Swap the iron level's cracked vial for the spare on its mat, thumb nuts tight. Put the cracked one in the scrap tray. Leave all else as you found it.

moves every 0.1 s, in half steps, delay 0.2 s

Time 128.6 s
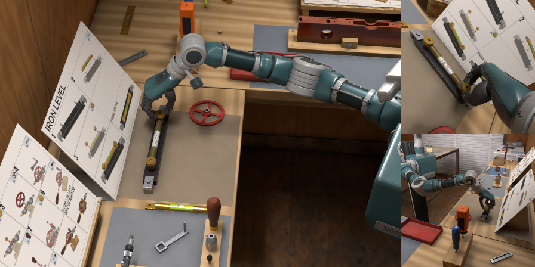C547 R463843583500600500404500472020t514529624i524566625m506564625r490543556l478542551e566815591

R515474495500508500500
R531482492500518500500
R544492488500528500500
R555502484500534500500t500511497i499494499
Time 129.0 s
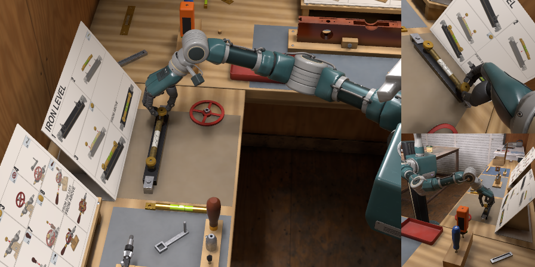C547 R465839582500600500403500475020t514530624i524566625m506563625r490543556l478542551e566814592

R557504483500536500500t501512497i499492499e542512541
R551510483500534500500t502513497i499491498e538514532
R543518487500530500500t502514496i499490497m500496499e530516523
R529540491500520497500t502515496i498489497m500495499
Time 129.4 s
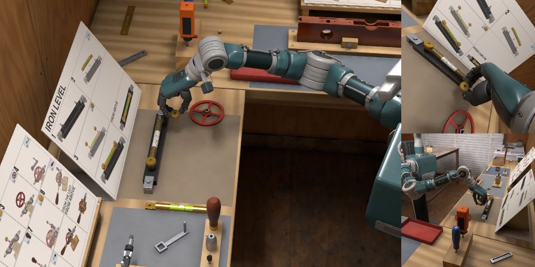C547 R476839580500600500400500499017t513532623i524567625m506559624r490543556l478542551e575818601

R516554493i498489497
R507562495t503513497i498490497m500496499
R503556497t503510497i499491497m501498499
R501542498
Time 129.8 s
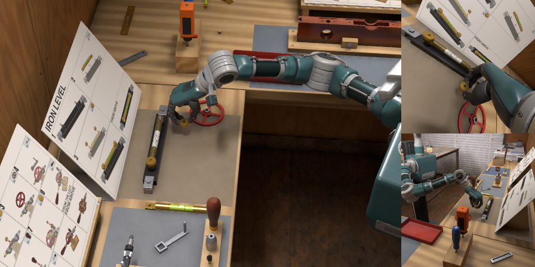C547 R481847579500600500401500510016t512532624i524566625m506559624r490543556l478542551e580822604

R503528497t502508498i499493498
R501514498t500504499i499498500m499499500
R501504498502498501500t499500500i500501500m499500500
Rt500499500i500502500m499501500
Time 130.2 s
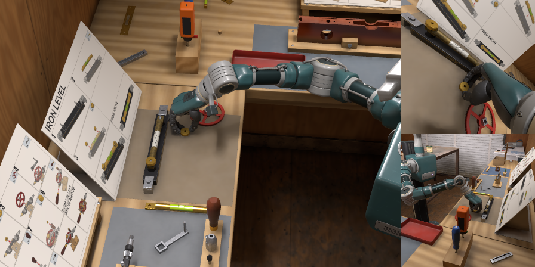C547 R481855579500600500400501510017t513531624i524566625m507559624r490543556l478542551e581827604

R500500497500500500500t500499500i500502500m500502500
R500500497500502500500t500498500i500502500m500503500
Rt500495500i500505500m500507500r500500501l500500501
Rt501491500i500507500m500511501r500500503l500498504
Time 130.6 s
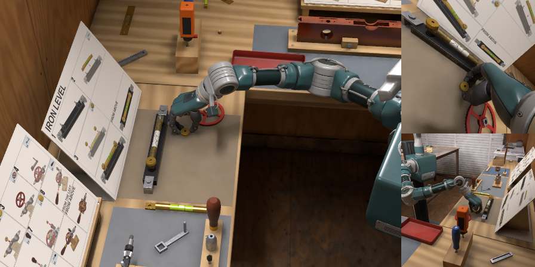C547 R481856579500600500400500510021t513529624i524568625m506560624r490543556l478542551e582828604

Rt502493500i500505500m501510501r500499503l500499503
Ri500501500r500498506l501499505
R501490498i500498500r500499504
R501474498r500500504l500500503
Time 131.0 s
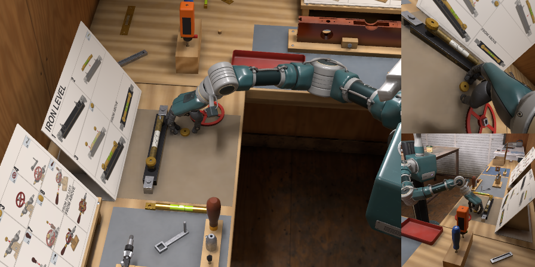C547 R481856579500600500400500510038t514521624i524575625m506572625r490542559l478540554e581828604

R501452496r500500502l500500502
R499428492r500500502
R490422478500504500500e473456488
R475436452500514500500r500499501e455458470
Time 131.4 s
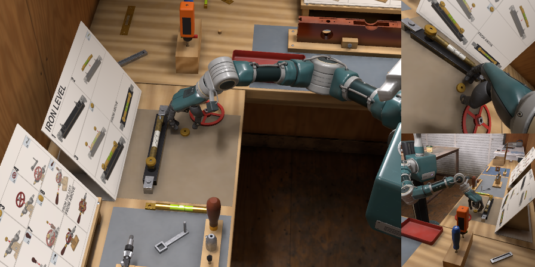C547 R481850578500600500401500510038t514520624i524573625m506573625r490541564l478540558e581826604

R461464428500524500500r500499501l501499501e444470452
R453484413500530500500r500499501
R450494410500530500500
R451498409500530500500
